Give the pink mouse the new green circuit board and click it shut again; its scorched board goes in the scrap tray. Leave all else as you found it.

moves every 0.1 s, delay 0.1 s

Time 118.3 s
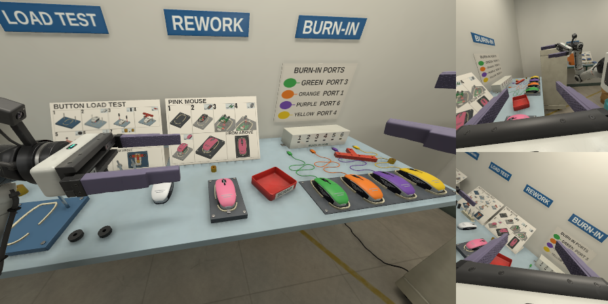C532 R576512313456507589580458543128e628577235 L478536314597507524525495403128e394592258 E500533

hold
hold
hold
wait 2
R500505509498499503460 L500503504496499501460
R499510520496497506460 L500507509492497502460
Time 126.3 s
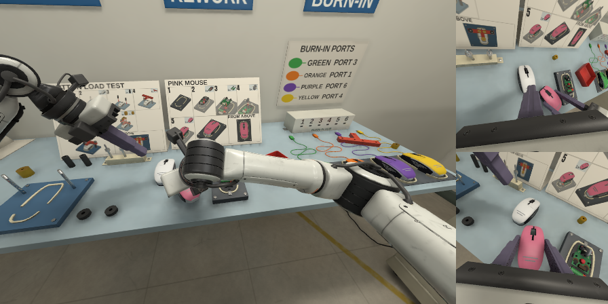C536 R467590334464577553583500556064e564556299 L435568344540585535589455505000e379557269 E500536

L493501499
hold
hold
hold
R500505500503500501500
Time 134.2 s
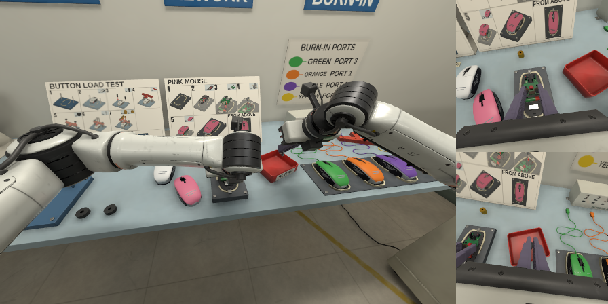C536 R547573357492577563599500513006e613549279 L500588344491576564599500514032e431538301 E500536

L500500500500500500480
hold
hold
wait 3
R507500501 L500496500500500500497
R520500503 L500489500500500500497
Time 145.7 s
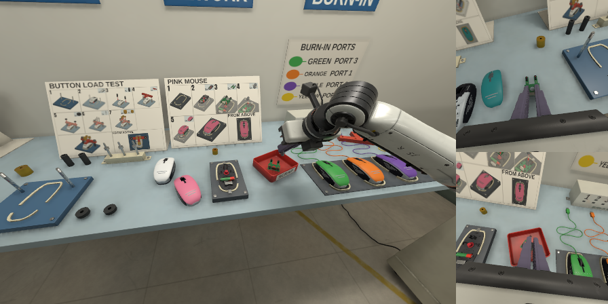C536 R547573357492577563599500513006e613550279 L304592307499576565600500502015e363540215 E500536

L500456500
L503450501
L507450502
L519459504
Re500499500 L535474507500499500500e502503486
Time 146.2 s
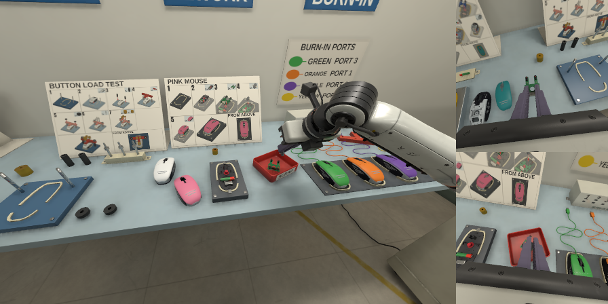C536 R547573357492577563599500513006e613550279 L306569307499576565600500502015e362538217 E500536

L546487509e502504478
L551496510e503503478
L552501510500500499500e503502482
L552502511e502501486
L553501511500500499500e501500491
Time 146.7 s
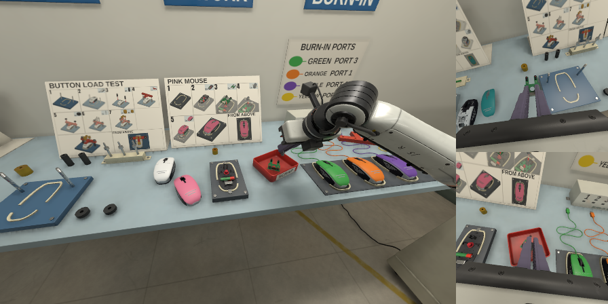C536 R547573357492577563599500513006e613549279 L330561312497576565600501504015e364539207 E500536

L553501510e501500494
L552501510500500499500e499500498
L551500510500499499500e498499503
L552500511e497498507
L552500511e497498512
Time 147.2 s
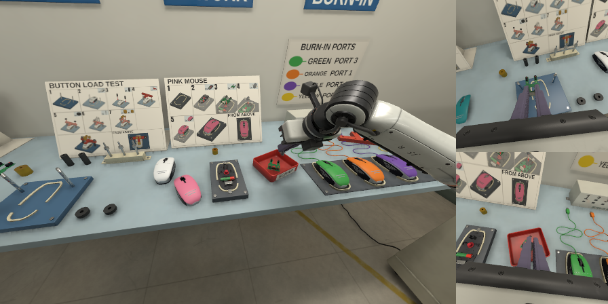C536 R547573357492577563599500513006e613549279 L359561318496576565600501505015e364539205 E500536

L551501510500500499500e496499517
L551501510500499499500
L551501510
L552503510500499500500
L552504510
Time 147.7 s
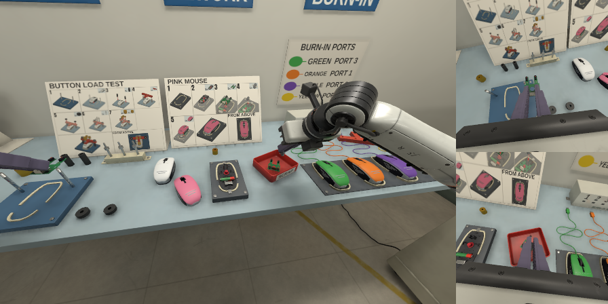C536 R547573357492577563599500513006e613549279 L391562324495576565600501507015e362538220 E500536

L551504511
L550505510500499499500
L551506510e508497551
L551507510e513496554
L551507510e519496556
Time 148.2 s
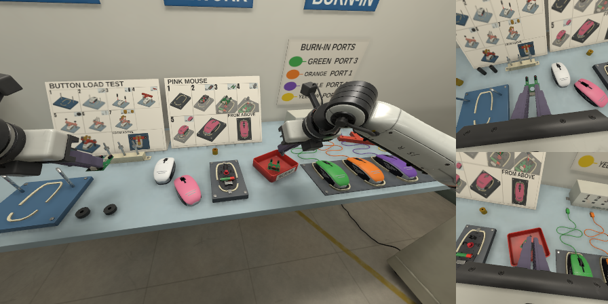C536 R547573357492577563599500513006e613549279 L416564328494576565600500509015e364537241 E500536

L551508510500499500500e524496557
L550509510
L550509511
L551510510500500499500
L551510510501499499500
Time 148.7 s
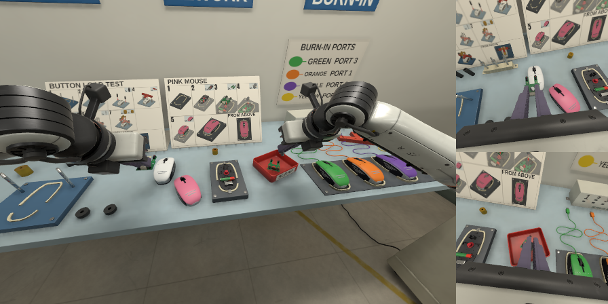C536 R547573357492577563599500513006e613549279 L445569334493576564600501510015e379535272 E500536

L551509510501499500500
L551509510e548496535
R500500500500499501500 L551509510500500500500
L551509510500500499500
R500500500500500500500 L551509509500500499500e550496520
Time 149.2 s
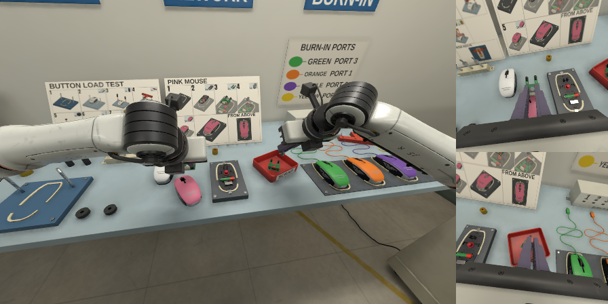C536 R547574357491577563599500514006e613550279 L473574339492576564599501512015e404535293 E500536

L548509509e547487514
L544508509501500499500
L534508507
L519508503
L507507501500500500500
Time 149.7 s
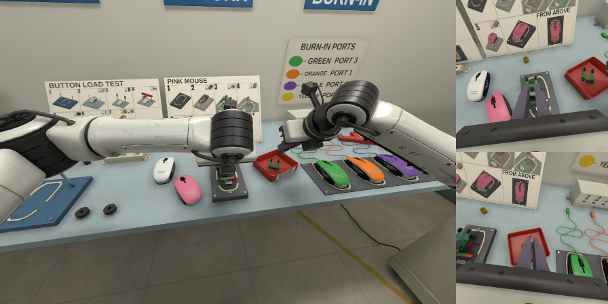C536 R547573357491577563599500514006e613549279 L498579344491576564599500513015e428532301 E500536

hold
L500501500
hold
hold
Re500496499 L500504500500499500500
L500508500500498500500
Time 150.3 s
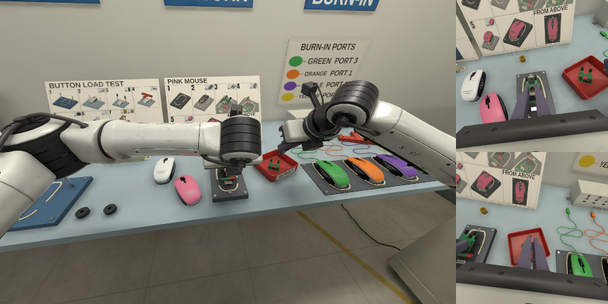C536 R547573357491577563599500514006e613549279 L499581344491576565599500513015e430533301 E500536

L500510500
L500510500
L500508500
L500507500
L500504500
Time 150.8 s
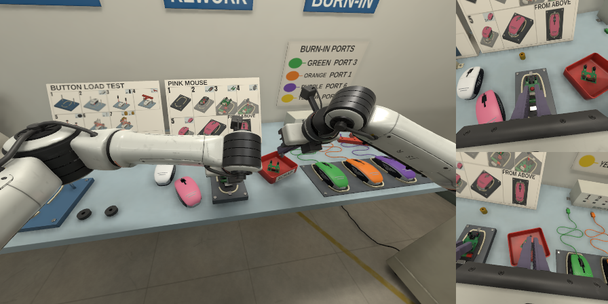C536 R547575357491577563599500514006e613551279 L499588344490576564599500515015e431537301 E500536

hold
hold
L500501500500499500515
hold
L500501500500500500500
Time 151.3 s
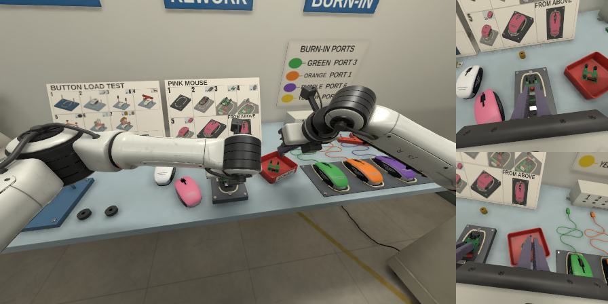C536 R547575357491577563599500514006e613551279 L500589344490576564599500516015e431537301 E500536

hold
hold
hold
L500493500
L500481500
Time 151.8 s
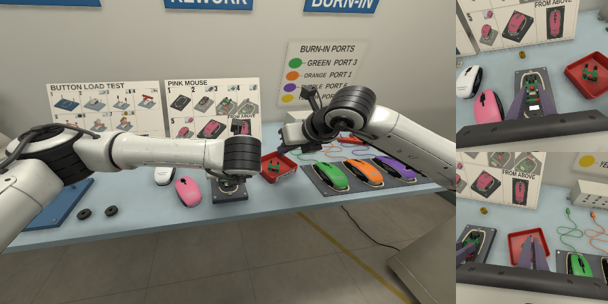C536 R547575357491577563599500514006e613550279 L499589344490576564599500515030e431537301 E500536

R494500499 L490474499
R482500499 L474474496
R468500498 L461479494
R457501497 L453486493
R450501497 L450491493
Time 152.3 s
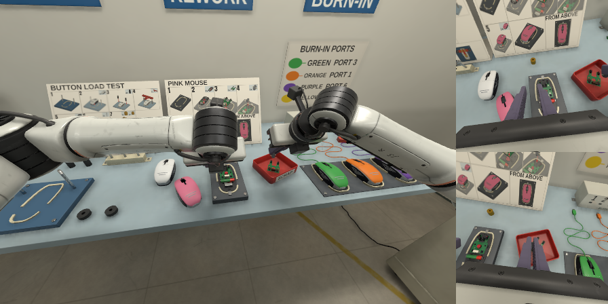C536 R537575357491577563599500514006e608551283 L487576342490576565599500515030e421532299 E500536

R448500496 L450493493
R449500496 L450493492499500500500
R449500496 L449493492
R452503496 L449492492e454498465
R458508497 L450493492
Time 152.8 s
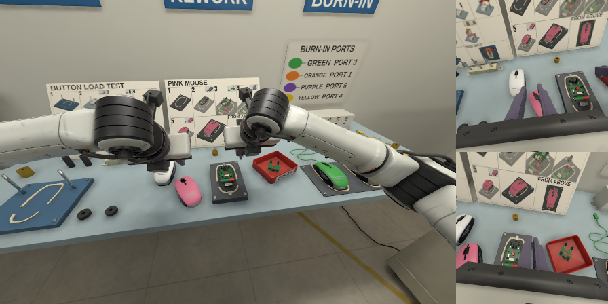C536 R509576355491577563599500514006e586550296 L459572338491576564599500515030e394532286 E500536

R471512498 L450493492
R487516499 L450492493
R497515500500499500500 L451492492
R501512500 L452493493500501500500
R501508500 L459494494
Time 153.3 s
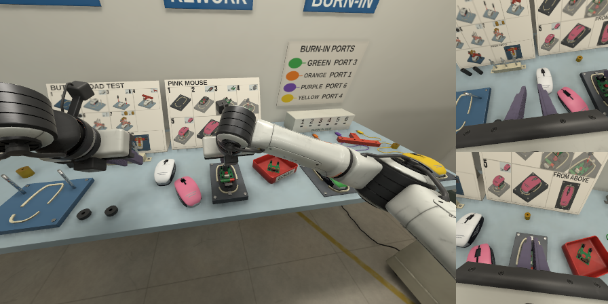C536 R498583354491577563599500514006e575552298 L431568334491576564599500514030e372534263 E500536

R500506500 L470495495
R500505500 L483497498
L493500499
hold
L500500500
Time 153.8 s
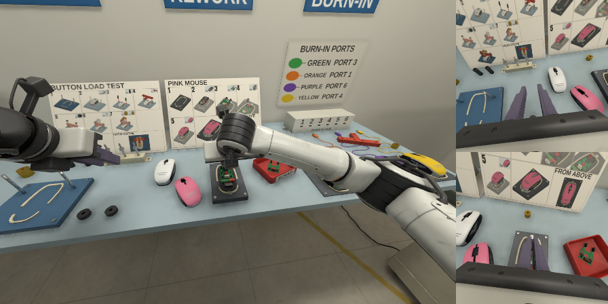C536 R498585354491577563599500514006e575554298 L419566332492576564599500514030e366535248 E500536

hold
R500500500500500500540
R500500500500500500540
R500499500500500500540
R500499500500500500540
R500500500500500500540
R500500500500500500540
R498494499500500500538
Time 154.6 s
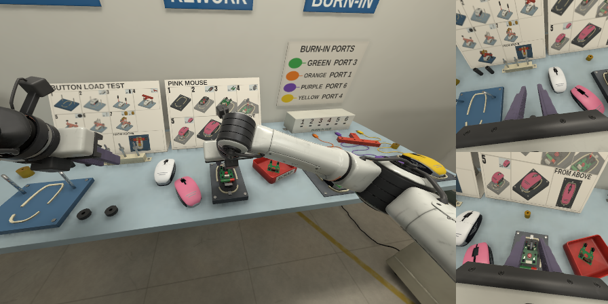C536 R499585354491577563599500514046e575554298 L419566333491576564599500514030e366535248 E500536

R495484497500498500500
R485483490500494500500
R471491481500488500500
R460499474500483500500
R457501472500482500500
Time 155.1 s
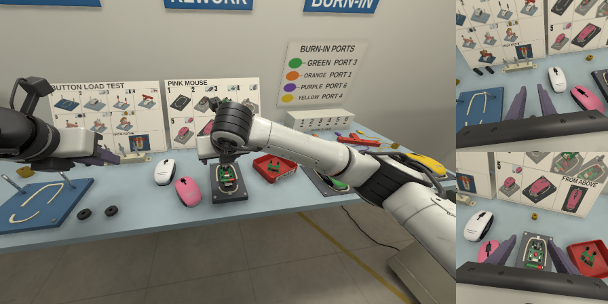C536 R491580350485577562597500524084e572551299 L419566333491576564599500514030e366535248 E500536

R458502472500483500500
R459504473500483501500
R468507478500486501500
R481512486500491500500
R491512494
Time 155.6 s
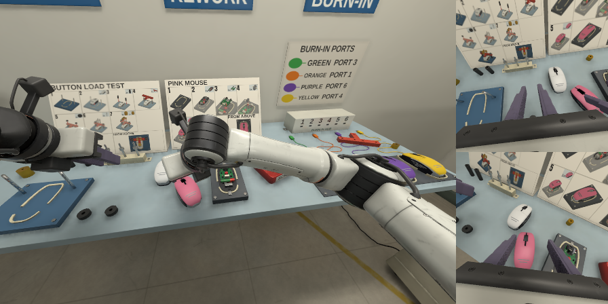C536 R469581335466577554585500553084e564552300 L419566333491576564599500514030e366535248 E500536

hold
R500501500
hold
hold
R500508500
R500517501
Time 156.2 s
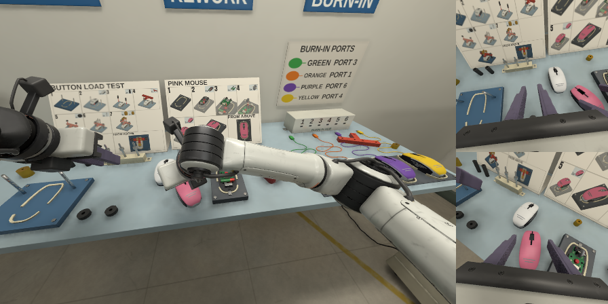C536 R467584334465577553583500556084e563554299 L419566333491576564599500514030e366535248 E500536

R500521501
R500520500
R500516499
R500510500
R500505500
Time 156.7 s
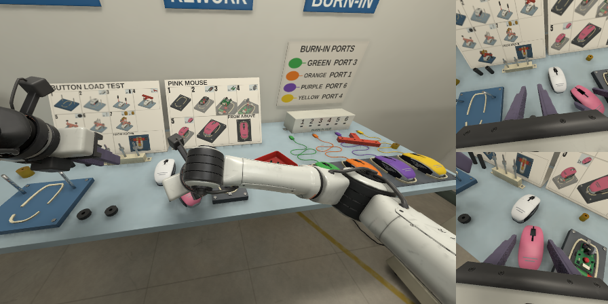C536 R467594334465577553583500556084e564559298 L419566333491576564599500514030e366535248 E500536

hold
hold
R500500500499500500473
hold
R500500500
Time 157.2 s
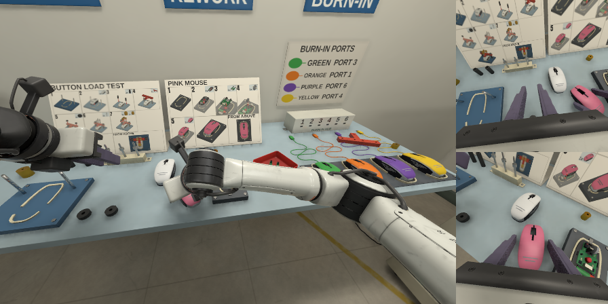C536 R467596334465577553583500555084e564560298 L419566333491576564599500514030e366535248 E500536

hold
hold
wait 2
R500500500500500500492
R500494500
R500482500
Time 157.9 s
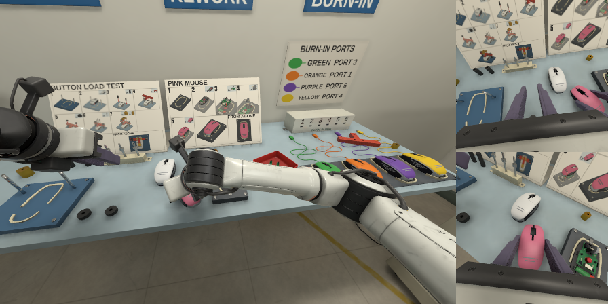C536 R467595334465578552583500556064e564560298 L419566333491576564599500514030e366535248 E500536

R502468501
R505458503500502500500
R515462506500507500500
R531477512501513500500
R542491517501517500500
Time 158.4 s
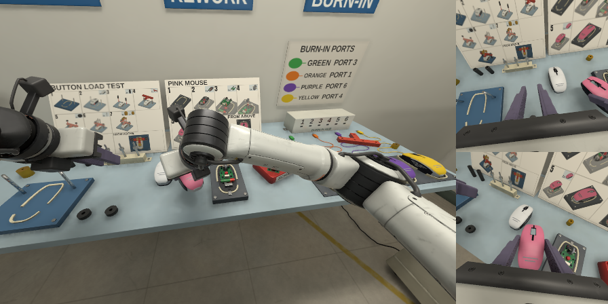C536 R472578336469577555587500549064e564551300 L419566333491576564599500514030e366535248 E500536

R545497518500518500500
R544500517500518500500
R543502516500517499500
R535506513500514499500
R520512507500508500500
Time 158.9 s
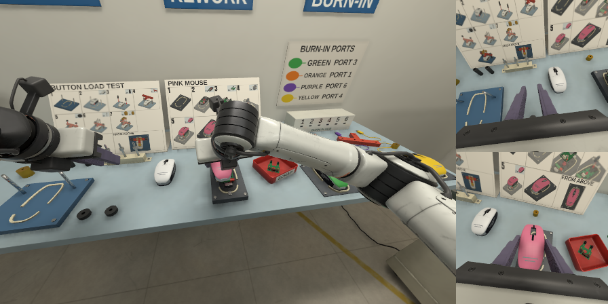C536 R496577345488577563598500519064e574550299 L419566333491576564599500514030e366535248 E500536

R508513503500503500500
R502507501
hold
hold
R499506499500501500500
R499512499499501501500
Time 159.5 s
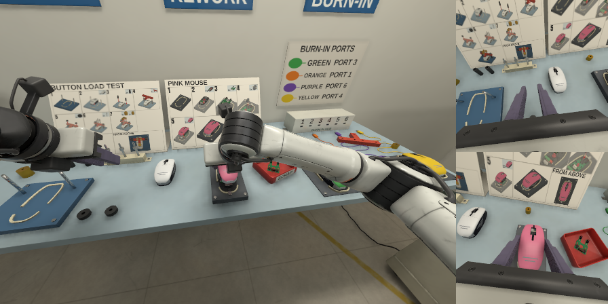C536 R500581346491577563599500514064e577553298 L419566333491576564599500514030e366535248 E500536

R500514500
R501513500500500501500
R500511500
R499510501
R499512502
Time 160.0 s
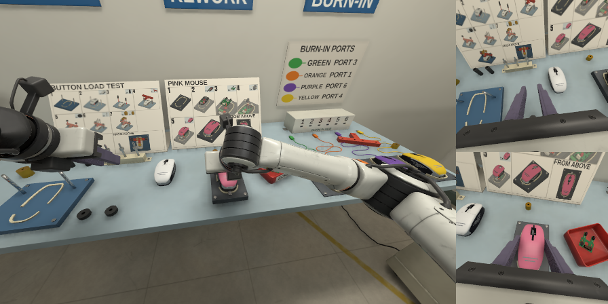C536 R500588346490577563599502513064e578556297 L419566333491576564599500514030e366535248 E500536

R500514504
R500520505 L500501501
R499525507
R499525508
hold
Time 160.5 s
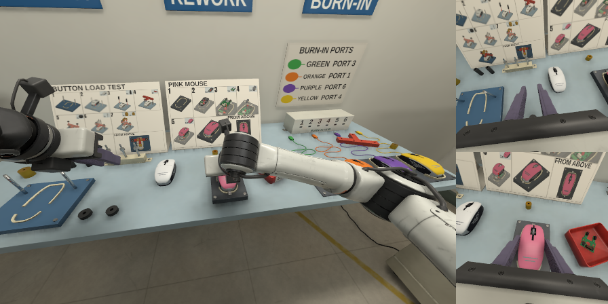C535 R499590347491576564599501513064e578558298 L419566333491576565599500514030e366536249 E500536

hold
R500526508
R499527508
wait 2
R500518505
R500509503
R500504501
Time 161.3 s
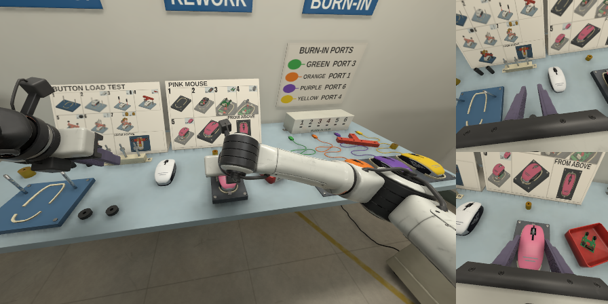C535 R500590347491576564599501513064e578558297 L419566333491576565599500514030e366536249 E500536

R500499500
R500498500
hold
hold
hold
